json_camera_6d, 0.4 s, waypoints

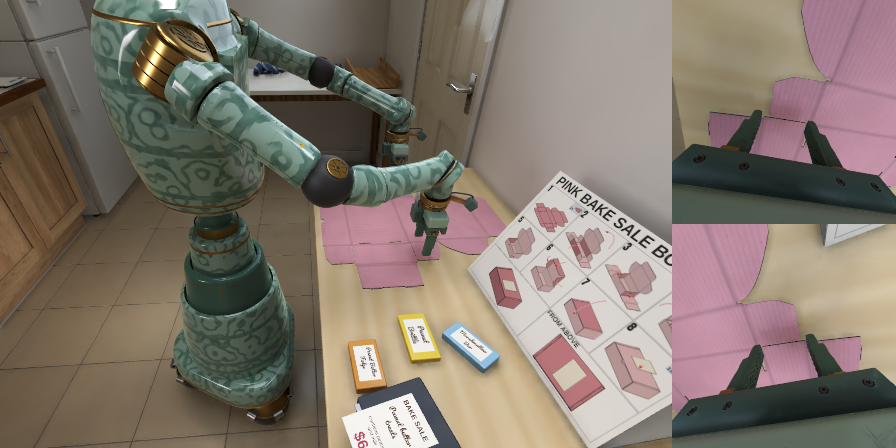R 221 45 914, -4 76 65, 9 65 -75, 60. L 193 -157 1199, -2 87 49, 9 49 -87, 60. Base. Camera 603, 1 -82 -57
{"right": {"position": [0.221, 0.045, 0.914], "rotation": [0.995, -0.028, 0.094, 0.090, 0.653, -0.752], "gripper": 0.060}, "left": {"position": [0.193, -0.157, 1.199], "rotation": [0.996, -0.023, 0.087, 0.087, 0.485, -0.870], "gripper": 0.060}, "base": [0.000, 0.000, 0.000]}

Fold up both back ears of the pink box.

{"right": {"position": [0.227, 0.073, 0.934], "rotation": [0.996, -0.040, 0.084, 0.090, 0.650, -0.754], "gripper": 0.060}, "left": {"position": [0.201, -0.129, 1.218], "rotation": [0.996, -0.036, 0.079, 0.087, 0.487, -0.869], "gripper": 0.060}, "base": [0.000, 0.000, 0.000]}
